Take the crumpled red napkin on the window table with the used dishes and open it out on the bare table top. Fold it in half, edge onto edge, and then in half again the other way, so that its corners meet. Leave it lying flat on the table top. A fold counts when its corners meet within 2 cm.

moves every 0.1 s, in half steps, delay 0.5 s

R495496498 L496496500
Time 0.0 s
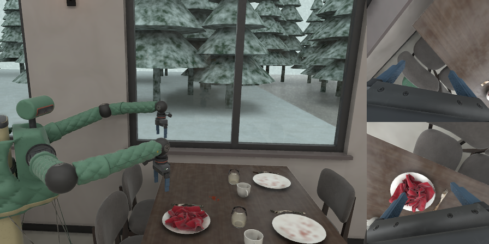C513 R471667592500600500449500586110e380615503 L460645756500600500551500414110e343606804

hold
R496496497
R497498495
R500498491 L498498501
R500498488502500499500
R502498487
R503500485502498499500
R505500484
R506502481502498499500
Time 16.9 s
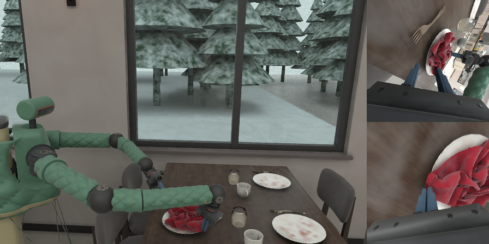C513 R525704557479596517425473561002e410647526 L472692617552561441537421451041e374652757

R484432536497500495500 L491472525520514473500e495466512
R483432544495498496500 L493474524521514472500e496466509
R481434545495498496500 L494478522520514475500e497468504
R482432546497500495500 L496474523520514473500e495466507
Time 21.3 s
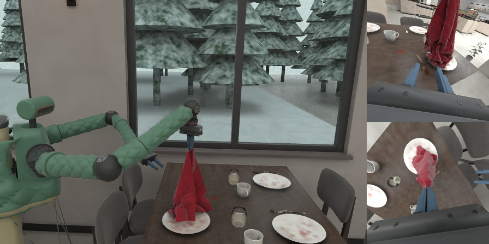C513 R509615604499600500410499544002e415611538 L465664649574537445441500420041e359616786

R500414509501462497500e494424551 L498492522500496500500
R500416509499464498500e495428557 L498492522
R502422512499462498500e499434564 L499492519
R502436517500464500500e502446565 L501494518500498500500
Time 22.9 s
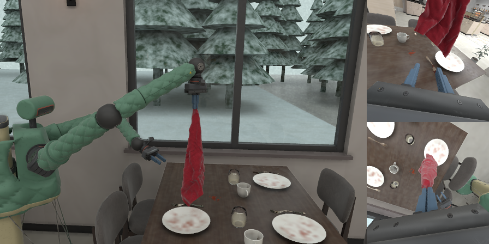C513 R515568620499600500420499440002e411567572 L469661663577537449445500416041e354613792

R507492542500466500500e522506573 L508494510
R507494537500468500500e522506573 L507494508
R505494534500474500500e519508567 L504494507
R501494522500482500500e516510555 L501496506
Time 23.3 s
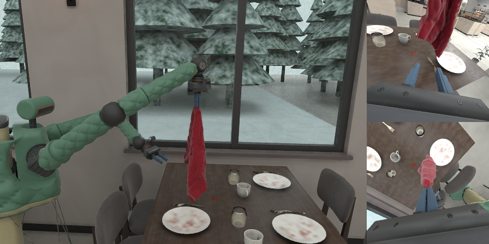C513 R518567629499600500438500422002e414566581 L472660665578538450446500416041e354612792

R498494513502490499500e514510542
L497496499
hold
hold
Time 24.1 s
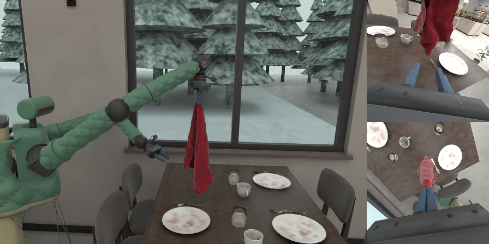C513 R521566640499600500464500407002e416565592 L474659667578538450446500416041e354610791

hold
hold
hold
hold
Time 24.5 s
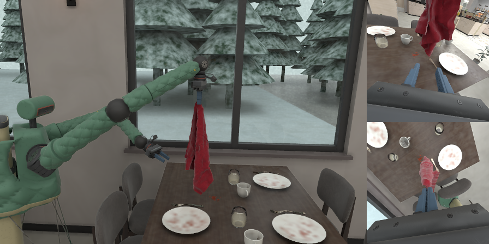C513 R521566640499600500464500407002e416565593 L474659668578538450447500416041e354610792

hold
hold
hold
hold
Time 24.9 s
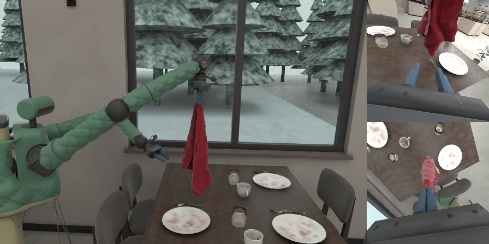C513 R521566640499600500464500407002e416565592 L474659667578538450446500416041e354610792

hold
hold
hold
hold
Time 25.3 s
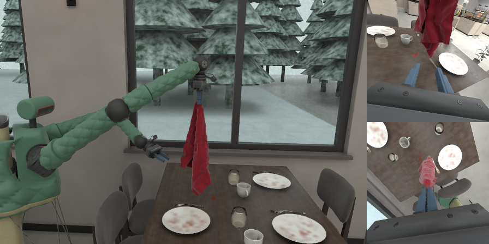C513 R521566640499600500464500407002e416565592 L474659667578538450446500416041e354610792

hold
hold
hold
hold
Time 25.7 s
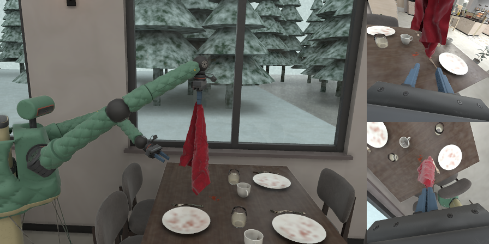C513 R521566640499600500464500407002e416565592 L474659667578538450446500416041e354610792

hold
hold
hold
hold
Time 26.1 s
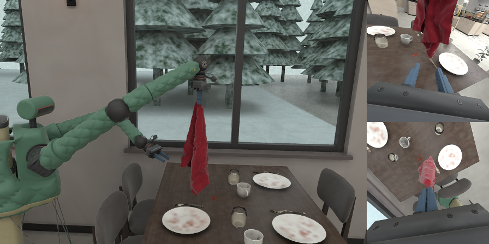C513 R521566640499600500464500407002e416565592 L474659667578538450446500416041e354610792

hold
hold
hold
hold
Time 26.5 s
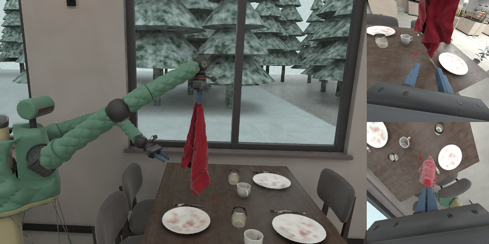C513 R521566640499600500464500407002e416565592 L474659667578538450446500416041e354610792

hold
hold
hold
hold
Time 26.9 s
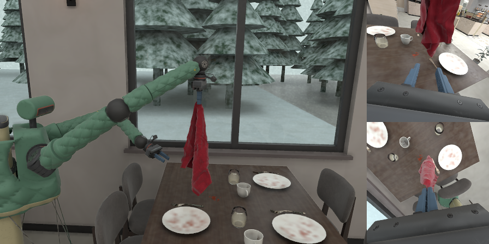C513 R521566640499600500464500407002e416565592 L474659667578538450446500416041e354610792

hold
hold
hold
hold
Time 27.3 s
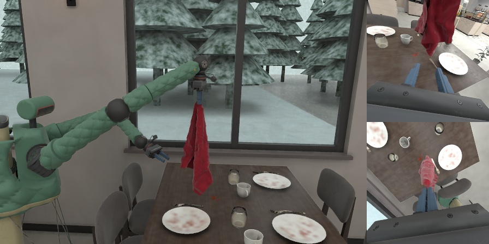C513 R521566640499600500464500407002e416565592 L474659667578538450446500416041e354610792

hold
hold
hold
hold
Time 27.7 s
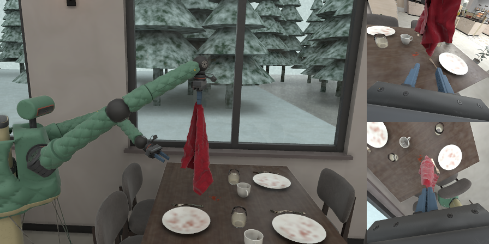C513 R521566640499600500464500407002e416565592 L474659667578538450446500416041e354610792

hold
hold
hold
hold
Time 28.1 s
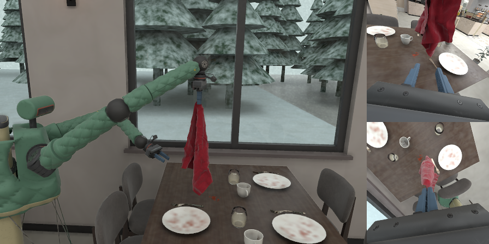C513 R521566640499600500464500407002e416565592 L474659667578538450446500416041e354610792

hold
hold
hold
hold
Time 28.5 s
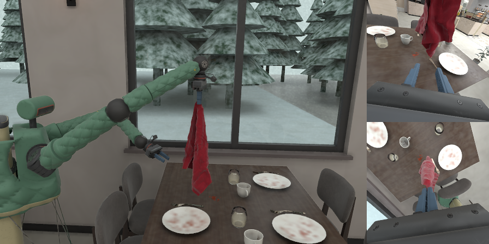C513 R521566640499600500464500407002e416565592 L474659667578538450446500416041e354610792

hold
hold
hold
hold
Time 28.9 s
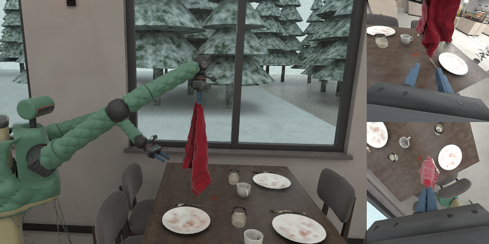C513 R521566640499600500464500407002e416565592 L474659667578538450446500416041e354610792

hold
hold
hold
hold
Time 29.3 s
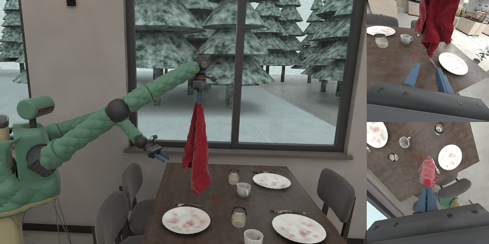C513 R521566640499600500464500407002e416565592 L474659667578538450446500416041e354610792

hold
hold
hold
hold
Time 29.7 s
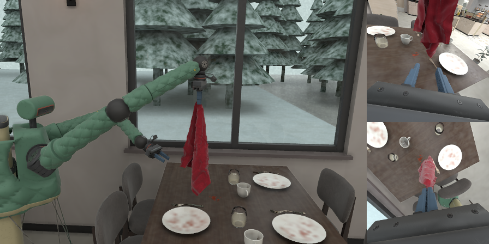C513 R521566640499600500464500407002e416565592 L474659667578538450446500416041e354610792

L498496501500498500514
R494496501500504500500
R494496501498508501500 L499496498
R496496500498512501500 L501494497
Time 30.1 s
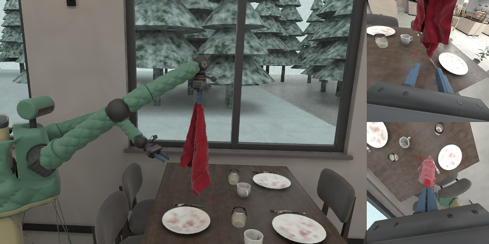C513 R521566640499600500464500407002e416565592 L474659667578538450446500416041e354610792

R496496500500514500500 L503494496
R494496501501516497500 L504494495
R493496499499520498500 L504492495499498498500
R495496498500524500500 L506490494
R495498503500528500500 L508492493500498500500
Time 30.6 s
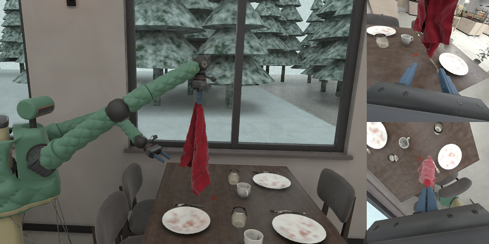C513 R521566640499600500461499408002e416565593 L474659667579538451447500415055e354610791

R495498503500530500500 L510492492
R496496500500534500500 L509490491500498500500
R496496500500536500500e508506532 L509490491
R494496501500536500500 L510490492500498500500
